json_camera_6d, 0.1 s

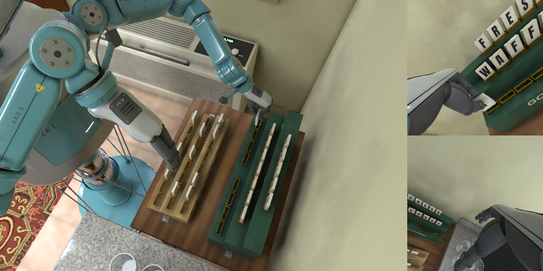R -98 14 569, 2 45 89, 80 53 -28, 96, tips 15 -12 123, 21 106 124, 4 106 125. L 202 -78 1119, 13 48 87, -94 -22 26, 0, tips 15 -34 125, 17 -51 125, 6 -44 63. Base. Camera 1148, -2 -45 -89
{"right": {"position": [-0.098, 0.014, 0.569], "rotation": [0.602, -0.717, 0.351, 0.798, 0.531, -0.284], "gripper": 0.096, "thumb": [0.015, -0.012, 0.123], "index": [0.021, 0.106, 0.124], "middle": [0.004, 0.106, 0.125]}, "left": {"position": [0.202, -0.078, 1.119], "rotation": [-0.312, 0.849, -0.426, -0.941, -0.215, 0.261], "gripper": 0.000, "thumb": [0.015, -0.034, 0.125], "index": [0.017, -0.051, 0.125], "middle": [0.006, -0.044, 0.063]}, "base": [0.000, 0.000, 0.000]}

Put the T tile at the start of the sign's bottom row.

{"right": {"position": [-0.099, 0.014, 0.568], "rotation": [0.602, -0.717, 0.350, 0.798, 0.531, -0.284], "gripper": 0.096, "thumb": [0.015, -0.012, 0.123], "index": [0.021, 0.106, 0.124], "middle": [0.004, 0.106, 0.125]}, "left": {"position": [0.206, -0.074, 1.130], "rotation": [-0.312, 0.850, -0.424, -0.940, -0.213, 0.265], "gripper": 0.000, "thumb": [0.016, -0.046, 0.121], "index": [0.018, -0.045, 0.123], "middle": [0.006, -0.044, 0.063]}, "base": [0.000, 0.000, 0.000]}
